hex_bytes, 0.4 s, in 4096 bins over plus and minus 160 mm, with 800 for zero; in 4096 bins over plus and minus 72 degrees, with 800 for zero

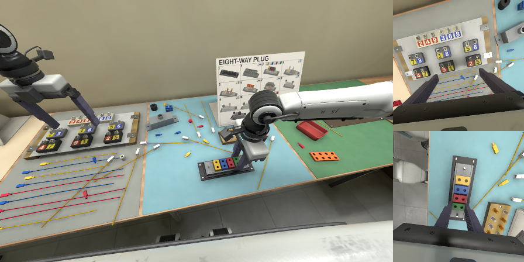R 153 450 231, 0 100 0, -17 0 99, 37. L -432 338 322, 0 100 0, 100 0 10, 128. Base. Head -6 50. Camera 486, 0 76 65, 100 0 0

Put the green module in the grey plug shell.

800800800800800800941800800800800800800000800800800800800
